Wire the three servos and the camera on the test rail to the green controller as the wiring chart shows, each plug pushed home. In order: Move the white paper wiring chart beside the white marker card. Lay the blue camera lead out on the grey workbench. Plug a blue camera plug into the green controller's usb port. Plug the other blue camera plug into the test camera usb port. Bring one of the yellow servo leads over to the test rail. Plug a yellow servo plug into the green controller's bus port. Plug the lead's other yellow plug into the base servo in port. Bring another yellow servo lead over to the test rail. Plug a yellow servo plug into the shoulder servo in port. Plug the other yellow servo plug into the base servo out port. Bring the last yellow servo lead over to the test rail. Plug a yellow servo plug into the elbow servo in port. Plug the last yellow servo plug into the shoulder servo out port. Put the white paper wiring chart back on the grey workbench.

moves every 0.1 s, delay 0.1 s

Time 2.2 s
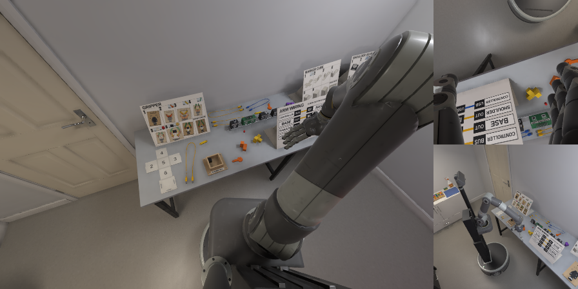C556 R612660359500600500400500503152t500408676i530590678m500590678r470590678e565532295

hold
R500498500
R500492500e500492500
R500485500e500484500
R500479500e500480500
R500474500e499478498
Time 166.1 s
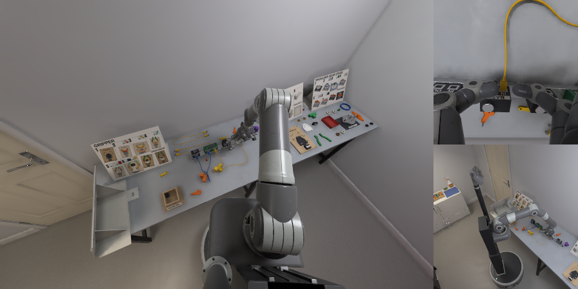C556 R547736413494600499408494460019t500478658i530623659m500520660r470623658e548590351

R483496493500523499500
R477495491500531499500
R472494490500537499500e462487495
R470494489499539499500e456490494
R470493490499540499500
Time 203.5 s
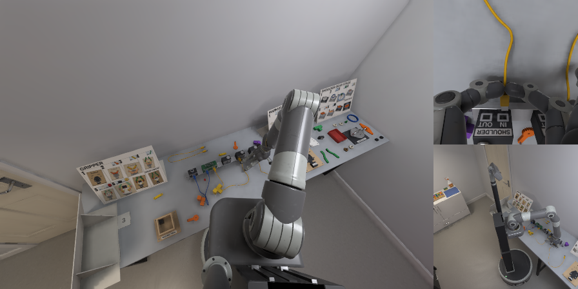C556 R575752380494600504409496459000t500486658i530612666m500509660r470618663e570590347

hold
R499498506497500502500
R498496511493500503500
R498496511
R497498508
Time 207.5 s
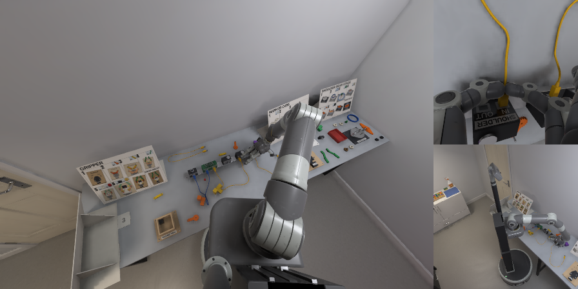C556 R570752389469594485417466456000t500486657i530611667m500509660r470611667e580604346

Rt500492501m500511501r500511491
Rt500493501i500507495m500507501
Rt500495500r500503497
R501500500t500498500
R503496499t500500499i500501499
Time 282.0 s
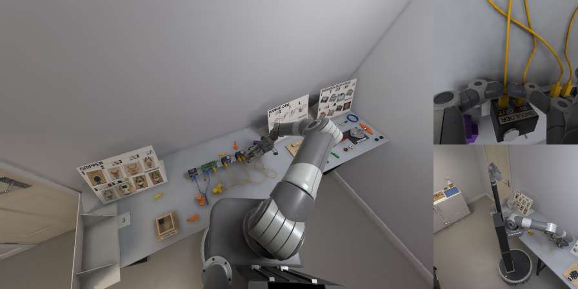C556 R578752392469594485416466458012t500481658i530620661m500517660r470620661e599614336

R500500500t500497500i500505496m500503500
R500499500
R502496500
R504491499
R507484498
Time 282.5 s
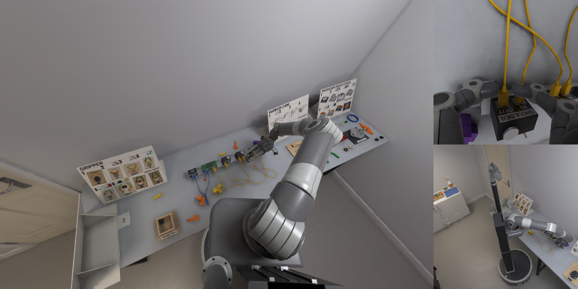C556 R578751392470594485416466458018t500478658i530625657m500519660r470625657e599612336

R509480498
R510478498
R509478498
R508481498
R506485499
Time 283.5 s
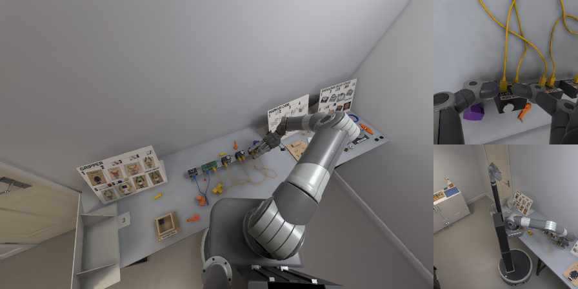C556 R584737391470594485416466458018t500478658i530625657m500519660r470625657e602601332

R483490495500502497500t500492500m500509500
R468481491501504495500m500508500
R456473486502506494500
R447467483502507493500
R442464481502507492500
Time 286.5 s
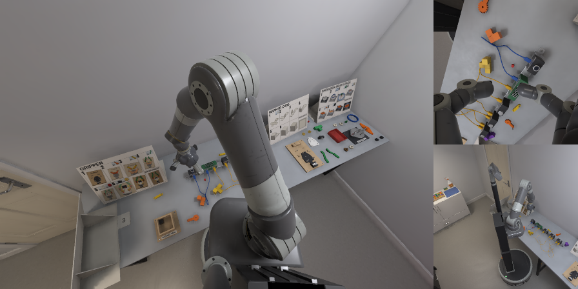C556 R461692331512598487432517572035t500470658i530625657m500528660r470625657e499544305

R445497462496527498500
R445497462495527499500
R446497462495527499500
R445497463495527499500
R445497462495527500500
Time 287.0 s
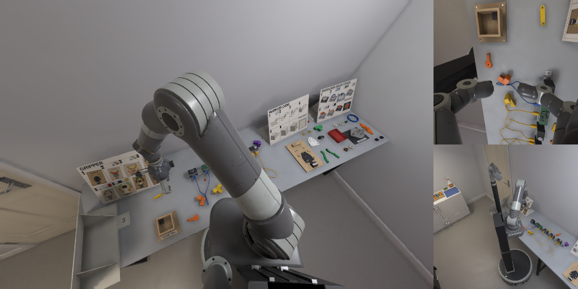C556 R431690309506596474478526594035t500470658i530625657m500528660r470625657e485549299

R446497462495528501500
R447496462495528502500
R447496463495527502500
R446497463495527503500
R446497463495527504500
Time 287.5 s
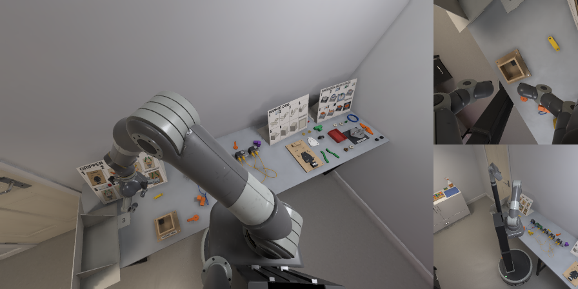C556 R400689287490594466528535589035t500470658i530625657m500528660r470625657e475554291

R448497463495527504500
R448496463496527504500
R447497462497528505500
R446497462497528505500
R447496463497527505500
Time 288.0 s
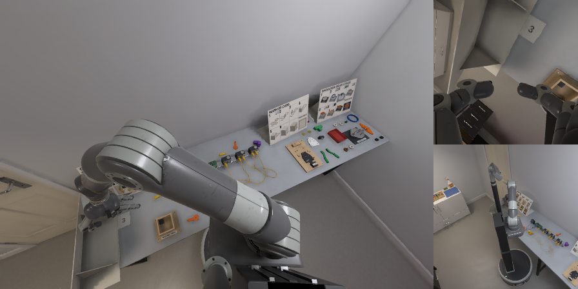C556 R371687265468590470566544561035t500470658i530625657m500528660r470625657e465559276

R454497468498524505500
R461497473499520505500
R473498481500515504500
R483498490501509503500
R492499497501504502500
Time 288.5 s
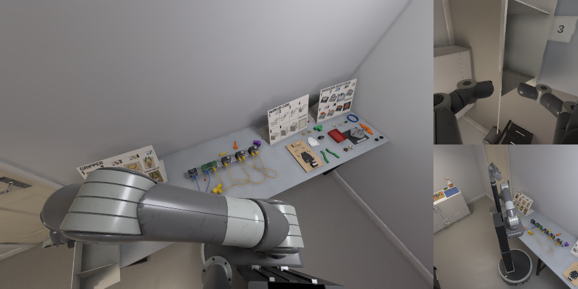C556 R352686252455587480580549535035t500470658i530625657m500528660r470625657e460564260

hold
R500499501500501501500
hold
hold
R499504500
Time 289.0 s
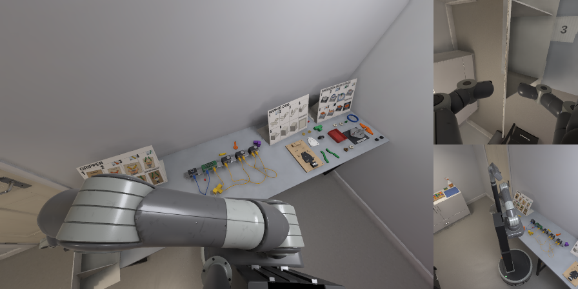C556 R351686252454587481580550534035t500470658i530625657m500528660r470625657e460564259

R496509499
R491517497
R487524495
R486528494
R486527494
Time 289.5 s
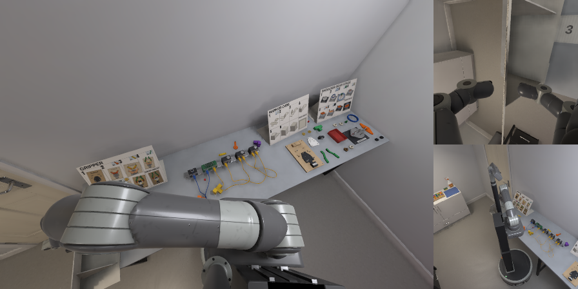C556 R346696250454587480580550534035t500470658i530625657m500528660r470625657e454574258

R488522495
R492515496
R496507497
hold
hold
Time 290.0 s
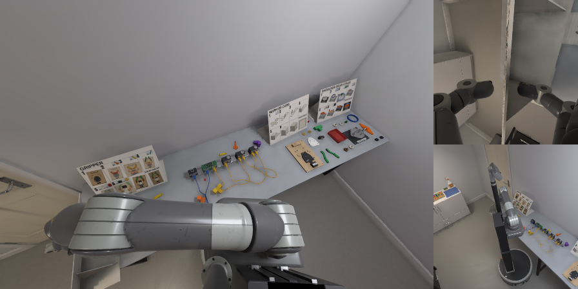C556 R342703248454587481580550534035t500470658i530625657m500528660r470625657e450581256

hold
Rt500504500m500498500
Rt500507500m500495500
Rt500506500
Rm500495500
Rt500502500m500495500
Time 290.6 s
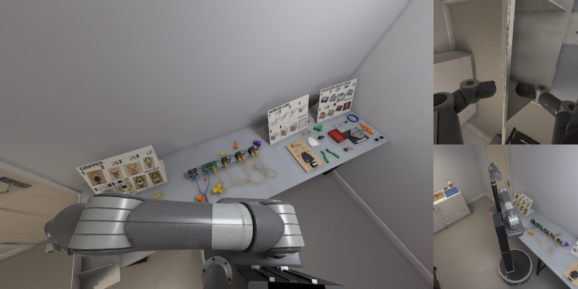C556 R342703248454587481580550534025t500475658i530625657m500524660r470625657e450581257

Rt500502500m500495500
Rt500503500m500495500
Rt500503500m500495500
Rt500504500m500495500
Rt500504500m500495500
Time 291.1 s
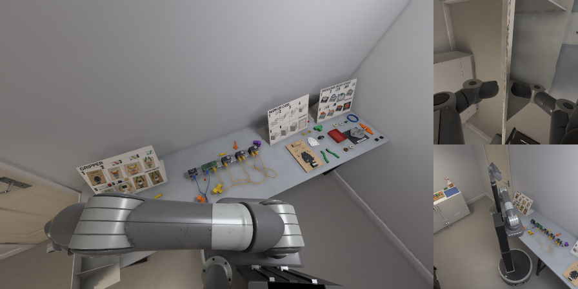C556 R342703248454587481580550534014t500479658i530625657m500516660r470625657e451581257

Rt500504500m500495500
Rt500504500m500495500
Rt500504499m500495500
Rt500505499m500498500
Rt500505500m500501500
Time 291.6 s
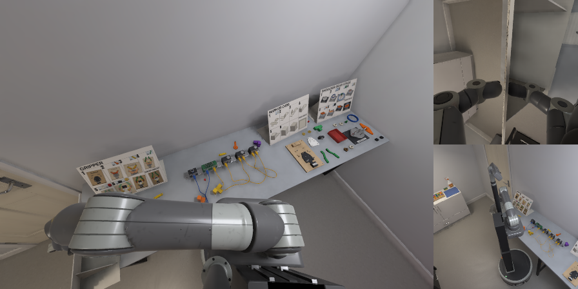C556 R342703248454587481580550534003t500484658i530625657m500510660r470625657e450581257

Rt500504500
Rt500504500
Rt500505500
Rt500504497i500498501m500491495r500498501
Rt500510493i500495504m500481488r500495504
Rt500515488i500493506m500472480r500493506
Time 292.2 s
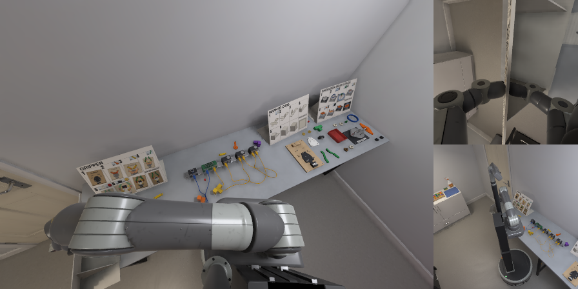C556 R342703248454587481580550534000t500489658i530622659m500510659r470623659e451581257

Ri500492506m500474482r500492506
R501497500t500515489i500492506m500474482r500492506
R500494500i500492506r500492506
R500488500t500515490i500492505r500492505
R500482501i500492505r500492505
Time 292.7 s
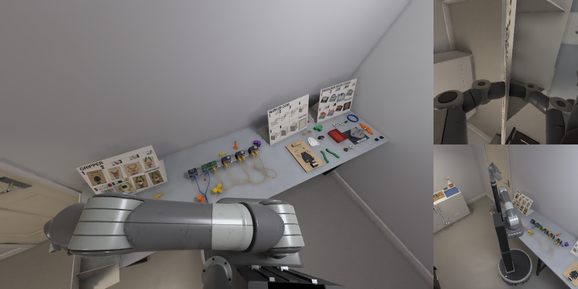C556 R342702248454587481580550534000t500490657i530613666m500509659r470613666e451580256

R502473501500499501500i500492505r500492505
R504467502500498501500i500492505r500492505
R510464506500495500500i500492505r500492505
R518467510500492500500i500492504r500492504
R528474515500488500500
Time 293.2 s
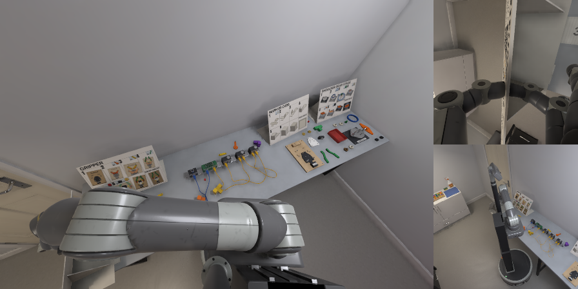C556 R345687250455586478577550538000t500490657i530600674m500509659r470601674e458567259

R537481519500483500500
R544488524499479500500i500497501r500497501
R550493527499476499500
R552496527499475499500
R552497527499475499500
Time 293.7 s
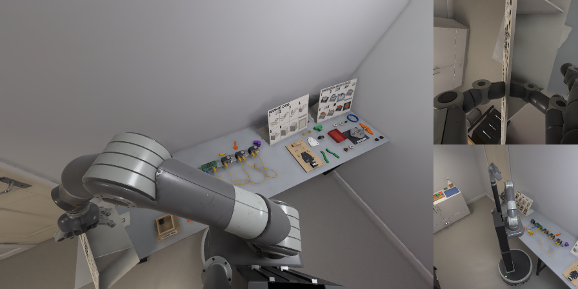C556 R368679261465587464559550563000t500490657i530594676m500509659r470595676e469556279

R552498528499475499500
R551498529499475499500
R550499530499475499500
R550499530499475499500
R550500530499476499500
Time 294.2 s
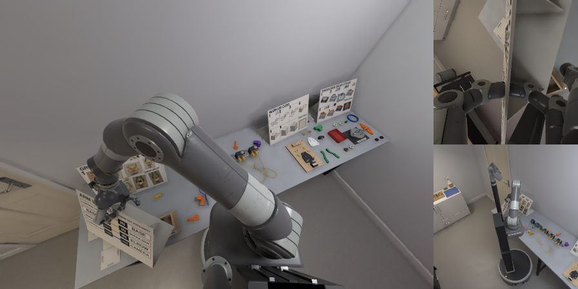C556 R396678277485587453525550583000t500490657i530594676m500509659r470594676e479552294

R550500531499476499500
R550500531499477499500
R550500531500478499500
R550500530500481499500
R550500529499484499500
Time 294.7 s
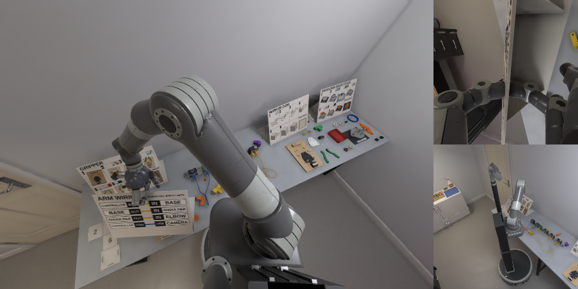C556 R426678296506587451486549586000t500490657i530594676m500509659r470594676e488550303

R551500529499488499500
R552501529499491499500
R553500529500493499500e518493506
R552500528500495499500
R552500528499495499500
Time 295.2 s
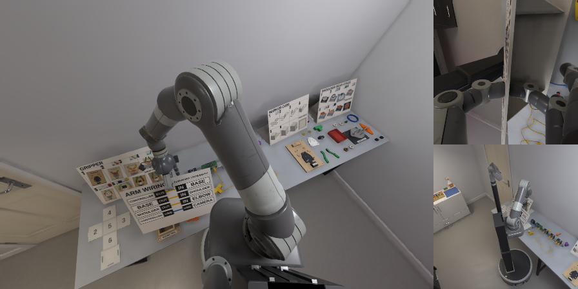C556 R451678310514587453473549583000t500490657i530594676m500509659r470594676e499545307

R552500529499495498500
R550500529500495499500
R549500528500496499500
R548500529499497499500
R547501531499498499500
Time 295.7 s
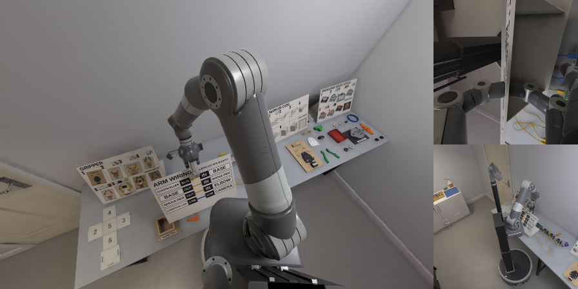C556 R478678326518587454467549580000t500490657i530594676m500509659r470594676e510543312

R547501531
R547501530500499499500
R548501527
R550501524
R552501520
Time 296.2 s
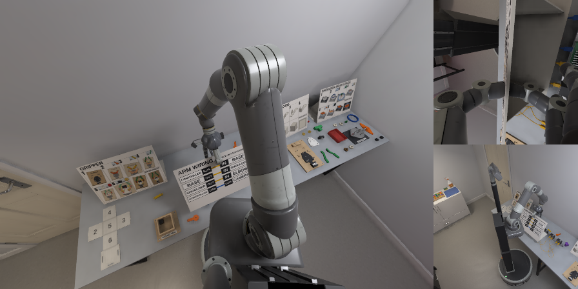C556 R504679343519587454465550580000t500490657i530594676m500509659r470594676e520544317

R554501516
R556501512
R556501510
R556501509
R556501508
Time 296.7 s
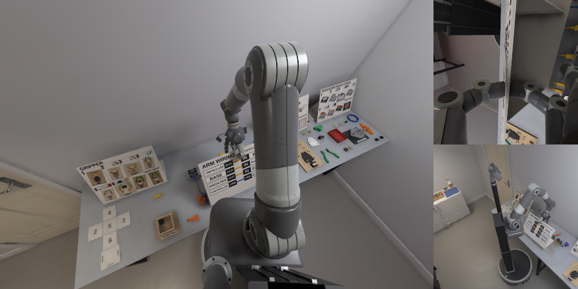C556 R535680351519587454465550580000t500490657i530594676m500509659r470594676e531544321

R556500507
R555501506
R550507505
R542513505
R532519504
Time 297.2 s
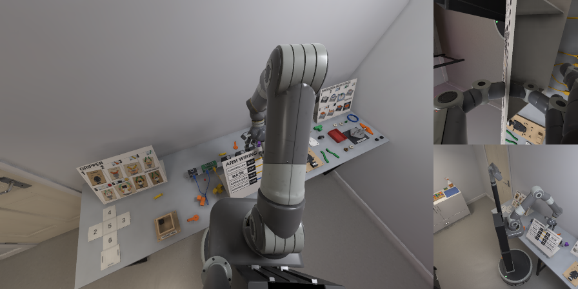C556 R564683354519587454465550580000t500490657i530594676m500509659r470594676e542547325

R522524503
R512527502
R504527501
R500523500
R500517500
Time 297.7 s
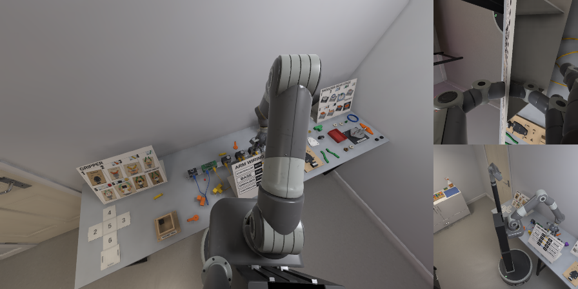C556 R572697355519586454466550579000t500490657i530594676m500509659r470594676e545557333

R500511499
R500508500
R499505500
R499503500
hold
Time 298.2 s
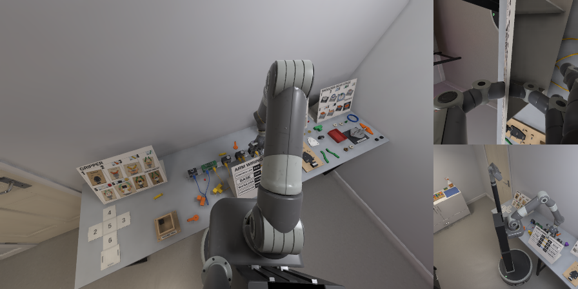C556 R572702356519587454466550580000t500489657i530594676m500509659r470594676e545559336

hold
hold
R500499501
hold
R500500500
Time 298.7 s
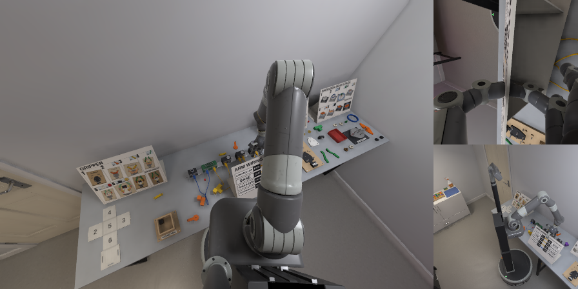C556 R572702356519587454466550580000t500490657i530594676m500509659r470594676e545559336

hold
R500499500
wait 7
R500500500t500513490m500477484
Rt500506496m500489494
Rt500499500m500501500
Rt500497500m500502500
Rt500497500m500503500
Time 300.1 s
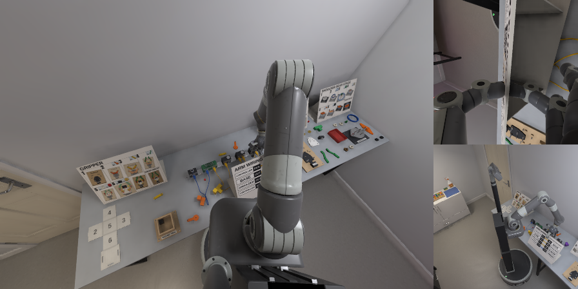C556 R572702355519587454466550580000t500487658i530594676m500511660r470594676e545559336

Rt500497500m500503500
Rt500491500i500511494m500509500r500511494
Rt500489500i500517491m500509500r500517491
Rt500488499i500517491r500517491
Rt500491500i500516490r500519488
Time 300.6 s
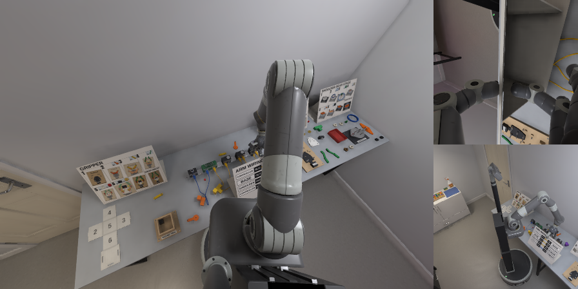C556 R572702356519587454466550580020t500476658i530609669m500520660r470609669e545559336

Rt500494500i500514489r500514490
Rt500497500i500512491r500511491
Rt500499500
Rt500501500i500504497
Rt500503500i500501499r500504496
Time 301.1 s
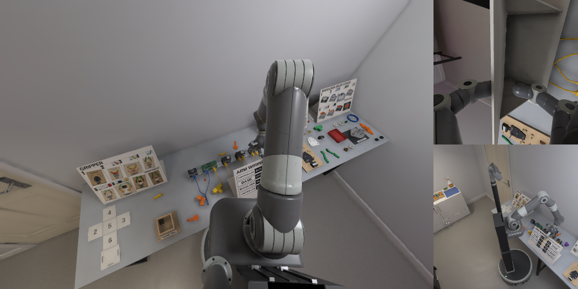C556 R572702356519587454466550580026t500471658i530624657m500521660r470621660e545559336

Rt500504500
Rt500504500
Rt500504500
hold
R499498501t500503501
R498495504
R497488508
